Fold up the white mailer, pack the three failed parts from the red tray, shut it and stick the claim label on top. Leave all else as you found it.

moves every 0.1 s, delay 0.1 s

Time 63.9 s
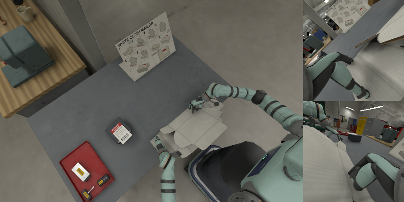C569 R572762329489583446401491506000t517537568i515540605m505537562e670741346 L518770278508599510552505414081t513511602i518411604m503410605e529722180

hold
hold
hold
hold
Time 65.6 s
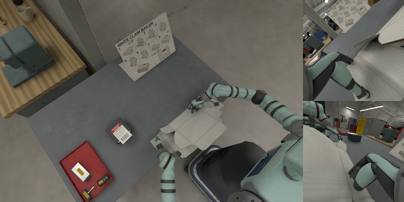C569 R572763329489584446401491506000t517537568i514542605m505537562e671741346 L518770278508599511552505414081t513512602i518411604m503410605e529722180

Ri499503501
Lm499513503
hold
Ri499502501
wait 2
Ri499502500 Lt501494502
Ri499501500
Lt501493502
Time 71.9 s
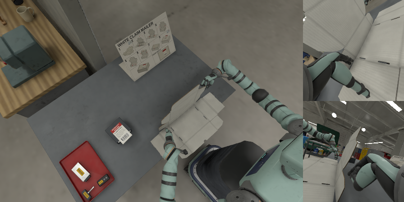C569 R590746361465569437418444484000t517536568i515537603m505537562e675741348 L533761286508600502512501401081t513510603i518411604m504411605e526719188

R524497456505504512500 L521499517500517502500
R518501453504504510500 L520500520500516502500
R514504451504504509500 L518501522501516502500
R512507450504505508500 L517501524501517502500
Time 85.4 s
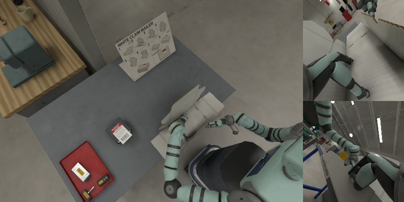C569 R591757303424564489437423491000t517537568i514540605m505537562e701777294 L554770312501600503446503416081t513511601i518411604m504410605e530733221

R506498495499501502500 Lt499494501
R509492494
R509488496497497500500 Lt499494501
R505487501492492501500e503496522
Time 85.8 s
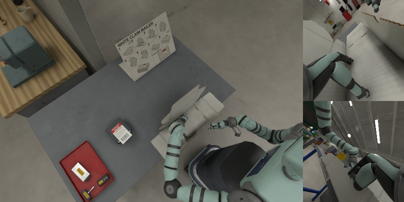C569 R594755300422561488439421492000t517537568i515539604m505537562e704777290 L554770312501600503446503416081t513510602i518411604m503410605e530733221

R503486508488490502500e501494532
R503485513486490501500
R503484519484492500500
R504484524484494499500
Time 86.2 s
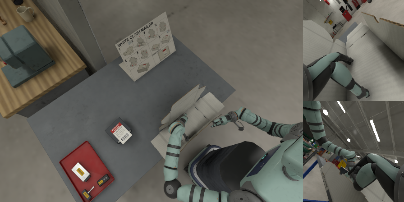C569 R596748304424556466441419499000t517537568i515539604m505537562e705774303 L554770312501600503446503416081t513510602i518411604m503410605e530733221

R505486529484496497500 Lt499494502
R504487533483498495500
R503489536483500494500
R502492537484502493500 Lt499493501m503515503
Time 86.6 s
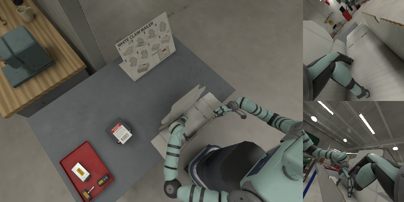C569 R598742317430549449436425516000t517537568i515539604m505537562e706768317 L554770312501600503446503416081t513511602i518411604m503411605e530734221

R500494539485503492500
R498497540485503492500 Lm503514503
R496501540486504491500e494488518
R493504541486504491500e491487518
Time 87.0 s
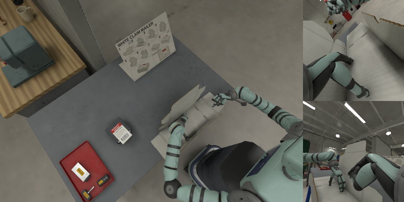C569 R598740334434545440428439534000t517537568i515539604m505537562e706762327 L554770312501600503446503416081t513510602i518411604m504410606e530733221

R489507541486504490500e488486520 Lt499495501
R486511541486504490500e484486520
R481517539487503490500e477488518
R476521536487502490500
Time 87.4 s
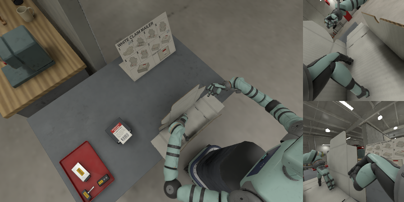C569 R593744353437540434423460549000t517537568i515539604m505537562e701756336 L554770312501600503446504416081t513510602i518411604m504411606e530733221

R472525532488502491500 Lt499495500m502514502
R469529527490501492500
R466531522491500493500 Lt499496500
R464533518491499494500
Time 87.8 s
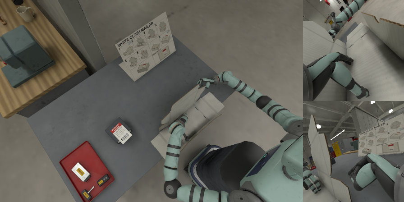C569 R581755366441534427419479555000t517537568i515539604m505537562e685752341 L554770312501600503446504416081t513509602i518411604m503411606e530733221

R471526510494499496500 Lm502513502
R485512502
Lt499496501
hold
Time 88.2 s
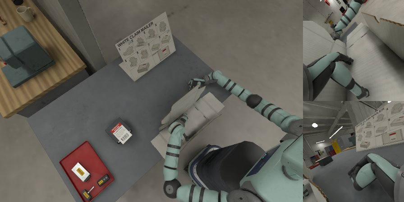C569 R571764370444531423418487555000t517537568i515539604m505537562e667747341 L554770312501600503446504416081t513509602i518411604m503411606e530733221

hold
Lm503512501
hold
R499501499 Lt500496501
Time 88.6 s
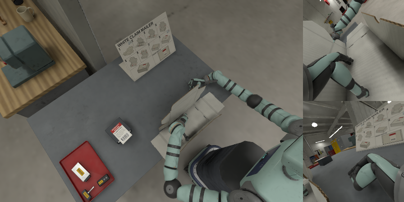C569 R571764370444532424418487555000t517537568i515539604m505537562e667747341 L554770312501600503446503416081t513509602i518411604m503411605e530733221

Lm503512502
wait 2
Lt500496500m503511503
Rt500500502i499505501m500500501
Rt500499514i498518504m500501511 Lt500497500
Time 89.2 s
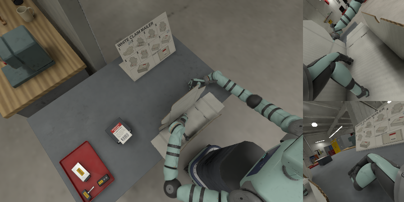C569 R571764370444532424418487555000t517537568i515539604m505537562e667747341 L554770312501600503446503416081t513509602i518411604m504411605e530733221

Rt498484532i500534504m499514531
Rt496460533i501540500m498534539
Rt496457520i503532497m499546528
Rt498470505i503520496m500539511
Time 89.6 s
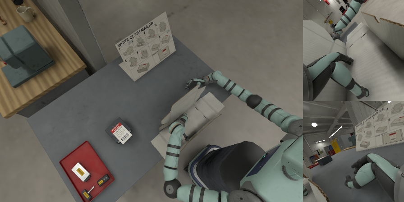C569 R571764370444532424418487555041t514513604i514574608m503558600e667747341 L554770312501600503446503416081t513509602i518411604m504410605e530733221

Rt499486498i503511497m500522501
Rt499493499m500510500
hold
Rm500501500
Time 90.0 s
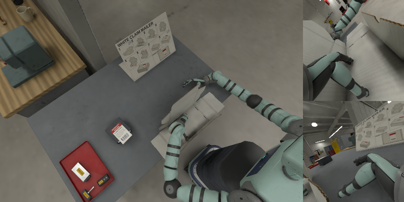C569 R571764370444532424418487555080t513490603i518589604m503589605e667747341 L554770312501600503446503416081t513509602i518411604m504411605e530733221

hold
hold
Lt501497501m502511503
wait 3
Lm502510502
hold
Lt501497500
hold
R501499499t500503501i500498501m500498500
R508498495t500507502i500496501
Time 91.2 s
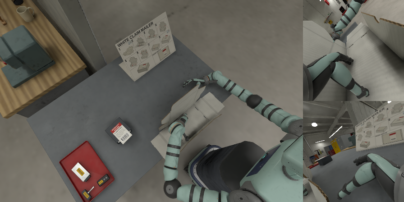C569 R571764370444532424418487555080t512489603i518589604m503589605e667747341 L554770312501600503446503416081t513509602i518411604m503411605e530733221

R516498490t500504502i500497501m500498500
R517498488499499500500t501505502i500496501m500498500
R516498487499499500500t501516502i500489502m500493500
R514498486t500502500i500497500m500495500 Lm503510502
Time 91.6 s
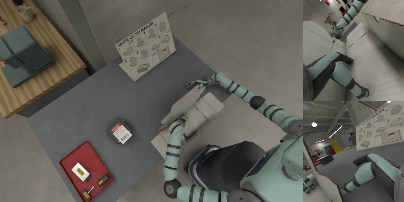C569 R576764366444532424418487555078t512495605i518585606m503587605e676751340 L554770312501600503446503416081t513509602i518411604m503411605e530733221

R512498485t500504500i500498500m500498500
R511499483t501514499i500491500m500494500
R510499481t501518499i500487500m500493500
R507498480t502528495i499480499m500489499
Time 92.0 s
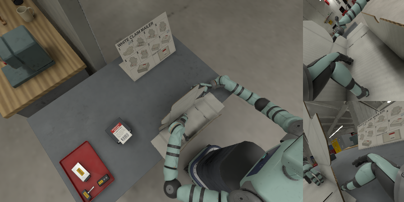C569 R582763360444532424418487555059t512507606i518577607m504581605e685755338 L554770312501600503446503416081t513509602i518411604m504411605e530733221

R504498479t502524492i500480496m500484498 Lm502509502
R500498479t500479499i500508499m500499500
R495499479t499475502i501507500m500496501
R491500481t500467502i500512501m500504501
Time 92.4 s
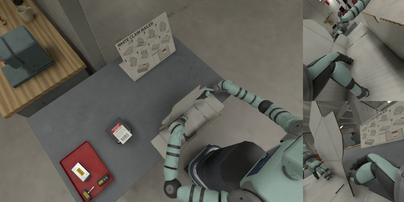C569 R584763351444532423418487555020t513531601i517558605m504567604e691758335 L554770312501600503446503416081t513509602i518411604m503411605e530733221

R489500484t501480499i500502500m500499500
R486499487t501485499i500503500m500502500
R484499490t500499500i500498500m500497500 Lt502496501
R484500490t500511501
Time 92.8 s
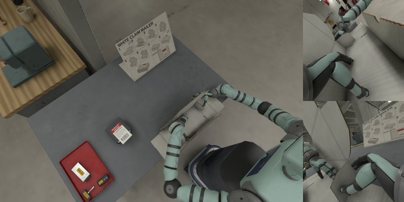C569 R580763343444531423417487555058t513498603i518569606m504569605e689759334 L554770312501600503446503416081t513509602i518411604m503411605e530733221

R485501489t500509502i500497500m500499500
R488500492t501520500i500489498m500495499
R491500496t500511500i500493499m500497499
R493500498t500506500m500497500
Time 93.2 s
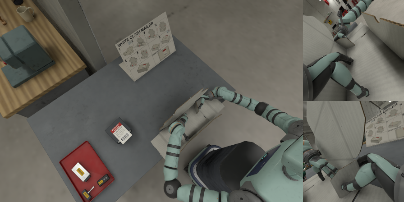C569 R573763339444531423417487555045t513507605i518564605m504566605e685760333 L554770312501600503446503416081t513509602i518411604m504410605e530733221

R495500498t500504499i500494500m500495500
R495500498t500505499m500495500 Lt502497501
R495500499t500506499i500494499m500494499
R496501499t500508499i500493499m500495500
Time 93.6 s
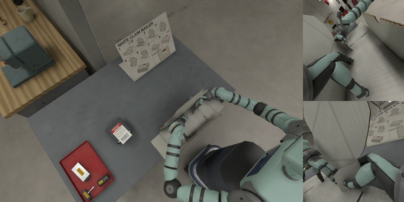C569 R571763338444531423417487555032t513515604i518558605m504560605e682760333 L554770312501600503446503416081t513509602i518411604m504411605e530733221

R496500499t500509499i500493499m500495500 Lt502497500m502508502
R496500499t500509499i500493499m500496500
R496500500t500509498i500492498m500495499
R497500500t501509498i500492498m500495499 Lm502508503
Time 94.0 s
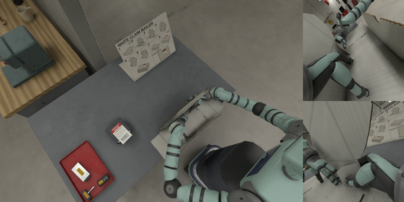C569 R569764338444531423417487555019t513522603i518552604m504554604e681760332 L554770312501600503446503416081t513509602i518411604m504411605e530733221

R497500500t501509498i499492498m500495499
Rt501508498i499493498m500496499
Rt501506499i500496499m500498500
R501500500t500501500i501500500m500501501
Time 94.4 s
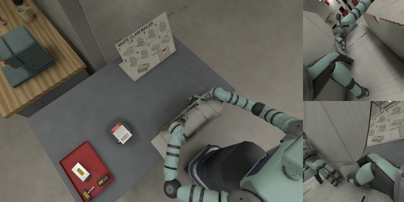C569 R568764338444531423417488555007t513527603i517546603m504549603e680760332 L554770312501600503446503416081t513509602i518411604m504410605e530733221

R503499499t500499500i501502500m500503501
R505498499t500498500i500502500m500504500
R506498500t500497500i500502500m500504500
R508498501t500498500i500501500m500504500
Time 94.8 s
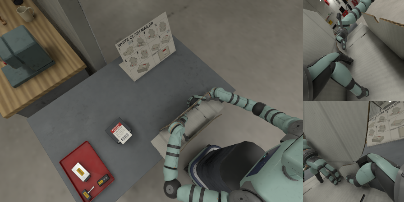C569 R569764338444532423417487555012t513526603i518550604m504551604e681760333 L554770312501600503446503416081t513509602i518411604m504410605e530733221

R510498502t500493500i500507500m500509500
R511498504t500486501i499515500m500515501 Lt502497501
R511498506t500486501i499518499m500514501 Lm502509502
R511499507t500491501i499513500
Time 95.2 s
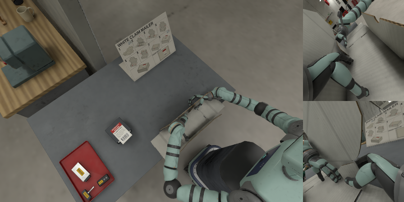C569 R574763339444531423418487555029t513518603i518560605m504561604e685760333 L554770312501600503446503416081t513509602i518411604m504410605e530733221

R511499509i500504501 Lt503497501
R511499512t500498500i500499501m500502500 Lm502508502
R512500513t500499500
R515500515
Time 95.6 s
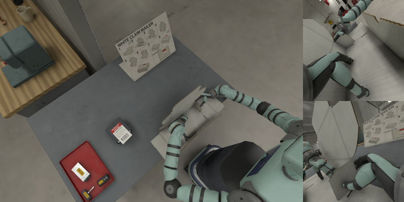C569 R579763343444531423417487555049t513509604i518571605m504569605e688759334 L554770312501600503446503416081t513509602i518411604m504411605e530733221

R515499514
R509499508
Lt503498500
hold
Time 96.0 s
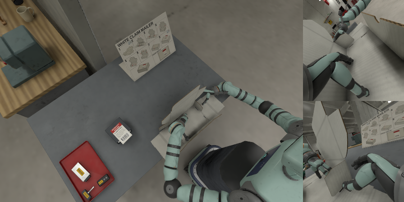C569 R584763349444531423417487555049t513508604i517570605m504570605e692758334 L554770312501600503446503416081t513509602i518411604m504411605e530733221

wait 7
Lm501507502
hold
hold
hold
hold
hold
hold
Lt503497501m502507502
hold
hold
hold
hold
Lt504498500
hold
hold
hold
R518494494498500501500
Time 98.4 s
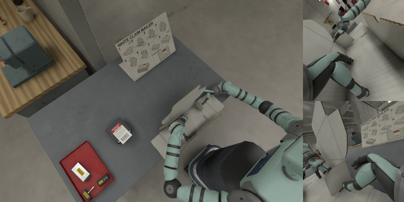C569 R584763349444531423417487555049t513508604i517570605m504570605e692758335 L554770312501600503445503416081t513509602i518411604m504410605e530733221

R536488489495500502500
R542488485494500503500 Lm501507503
R542491482495500503500
R542494480496500502500
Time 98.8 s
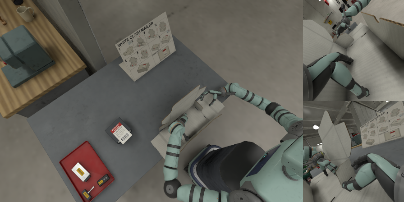C569 R597759345443526422418489556049t513508604i517570605m504570605e705759331 L554770312501600503445503416081t514509602i518411604m504410605e530733221

R541496478496500501500
R539498476496500501500
R538500474497500501500
R537502471
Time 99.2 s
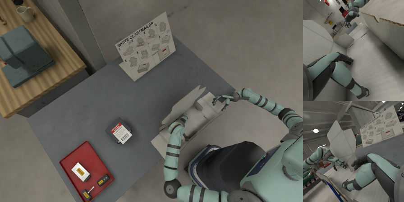C569 R615757335441521422419490558049t513508604i517570605m504570605e723759321 L554770312501600503445503416081t513509602i518411604m503410606e530733221

R533504468499500500500 Lt503497501m501507502
R526508465501500499500
R516511463503499498500
R493512467506498497500
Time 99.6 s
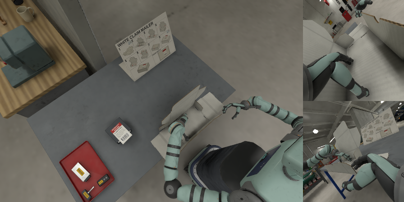C569 R629760321440521423420491559049t513508604i517570605m504570605e738756306 L554770312501600503445503416081t513509602i518411604m503411605e530733221

R475511475508497496500 Lm502506502
R480506487 Lt504498500
R493501497502499499500
hold
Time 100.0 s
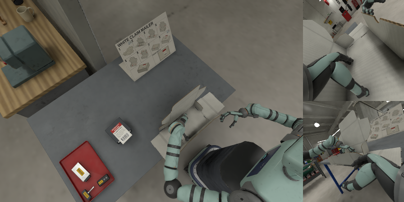C569 R624765310444530423418489556049t513508604i517570605m504570605e736758306 L554770312501600503445503416081t514509602i518411604m504410605e530733221

hold
R500499500
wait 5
Lm501507501
hold
hold
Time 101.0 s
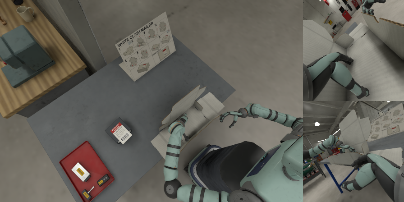C569 R624765310444531423418489556049t513508604i517570605m504570605e736758306 L554770312501600503446503416081t513509602i518411604m504410605e530733221

hold
R492499516t500501500i500499500m500499500
R485498530 Lm501506503
R485498528 Lt504497501
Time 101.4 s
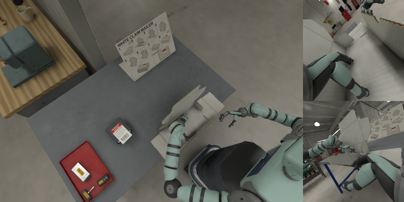C569 R623765313444531423418489556049t513509604i517570605m504570605e734758308 L554770312501600502445502416081t513509602i518411604m503410604e530733221

R487498519m500500501
R486498515
R483499513
R480499509
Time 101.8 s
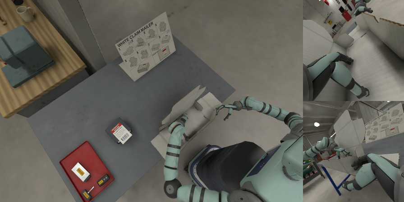C569 R616764323444531423418489555047t513509604i517570605m504568605e727759316 L554770312501600503445503416081t513509602i518411604m503410605e530733221

R479498506
R478498501
R478499495m500502500 Lt503498500
R479500490m500501500
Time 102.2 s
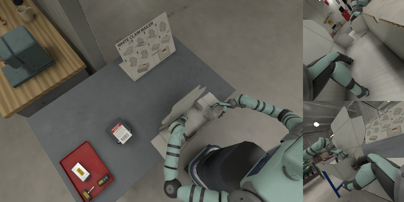C569 R607764326444531423418489555047t513509604i517569605m504569606e719761321 L554770312501600503445503416081t513508602i518411604m503410605e530733221

R481499486t500503500i500497500m500497499
R482499485t500505500m500498499
R484499485t501515498i500491499m500495499
R488499488t502525494i500484497m500491498 Lm502507503
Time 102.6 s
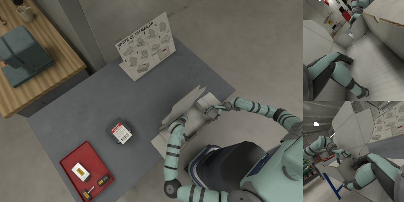C569 R599764320444531423418489556043t513511604i517566605m504568605e713763323 L554770312501600503445503416081t513509602i518411604m503410605e530733221

R492499491t503536488i500478494m500487497
R494499493
R494499494t503530487i500485495m500490498 Lm502507502
R493499494m500492499
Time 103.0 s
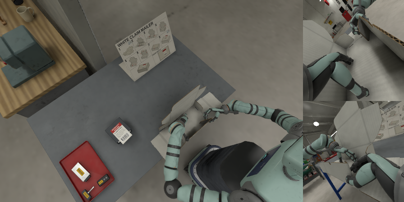C569 R596764316444531423418489556014t513526602i517550602m504555602e710764322 L554770312501600503446503416081t513509602i518411604m503411606e530734221

R494499494t503522491i499489497m500494500 Lm502506502
R494498493t502519493i499491498
R494499493t502520491i499490497
R494499493t502516493i500493497m500501500 Lt503497501m502502502
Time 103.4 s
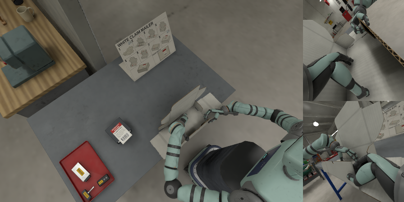C569 R595764314444531423418489556004t514531602i517548603m504548602e709764322 L554770312501600504446504416081t514509602i518411604m503414605e530734221

R495499493t501510496i501497499m500503501
Rt500506498i501500500m500505502 Lm503500502
Rt500504499i501501500m500503501 Lm502498502
R496500499t500502499i499500500m500499499
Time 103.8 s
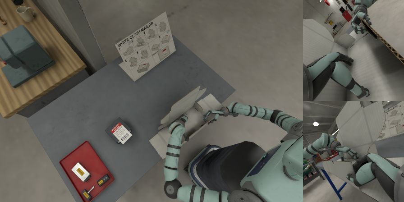C569 R594764312444531423418489556006t514530602i517548602m504550603e709765321 L554770312501600504446504416081t514509602i518411604m504415606e530734221

R498500502t500501500m500497499 Lm502497501
R501499506t500500499i499501500m500499499 Lm502497501
R503500509t500499500i500502500m500501500 Lt503499500m502496501
R504500511i500503500m500503500
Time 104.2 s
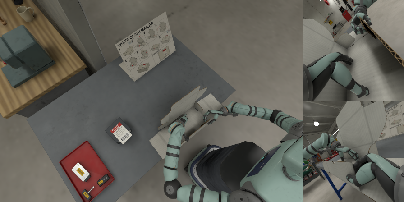C569 R593764313444531423418489556009t514527603i516549603m504549602e709765322 L554770312501600503446503416081t514507603i518411604m504413606e530733221

R506500512t499496500i500507501m500506501 Lm502496501
R508500513t498488500i501514502m500513502 Lm501496500
R509500514t497485500i501516502m500515502 Lm501495500
R511500513t497485500m500512502
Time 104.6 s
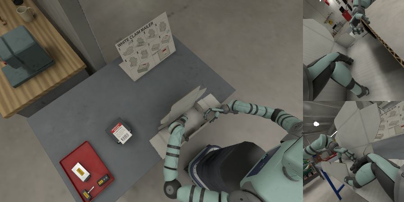C569 R596764317444531423418489556025t515519604i516557604m504556603e711763323 L554770312501600503446503416081t514507602i518411604m504413606e530733221

R513499511t499493501i501506501 Lt502499500m501494500
R514499509t500500501m500503501 Lm501493500
R515500510
R517500512 Lm501492500
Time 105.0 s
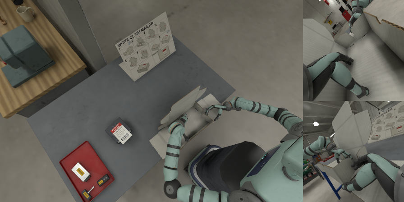C569 R601764322444531423418489556049t512507604i518569605m504568605e715761324 L554770312501600503446503416081t514507602i518411604m504413605e530733221

R517500512
R510499508t500501500 Lm501492500
R503499503 Lm501491500
hold
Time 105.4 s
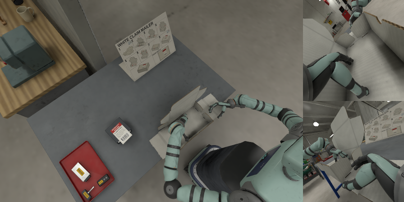C569 R608764326444531423418489556047t512509605i518569605m504569605e720759323 L554770312501600503446503416081t514507602i518411604m504412605e530733221

Lm501490500
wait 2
R500500501 Lm500490499
R501500502
hold
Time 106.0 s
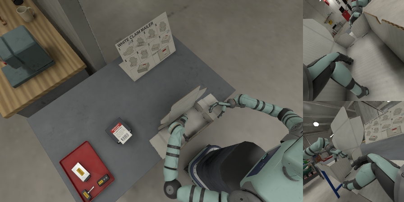C569 R608764326444531423418489556047t512509605i518569605m504569605e720759323 L554770312501600503446503416081t514507602i518411604m504409605e530733221

hold
Lm500499501
Lm500500501
Lm500501501
Lm500503501
Lm500504501
Lm500505501
Lm500506502
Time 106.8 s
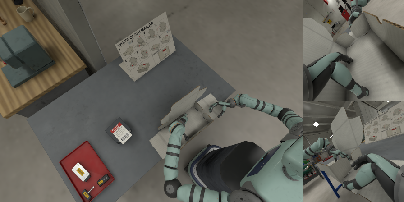C569 R608764327444531423418489556047t512509605i518569605m504569605e720759323 L554770312501600502445502416081t513508602i518411604m504404604e530733221

Lm500507502
Lm500508503
Lt503498501m500510503
Lm500511503
Lm500512503
hold
Lm500513502
hold
Lm500514502
Lm501515503
Lm501516503
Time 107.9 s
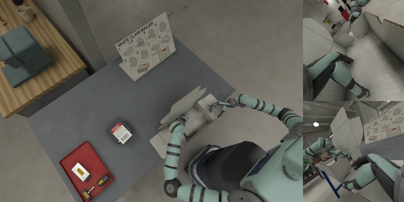C569 R608764327444531423418489556047t512509605i518569605m504569605e720759323 L555770312501600502445502416081t513510602i518411604m503406604e530733222

hold
R504500500506501502500 Lm501517503
R509501501513503505500 Lm501518503
R512502501515504507500 Lm500519503
R513502500516504507500 Lm500520503
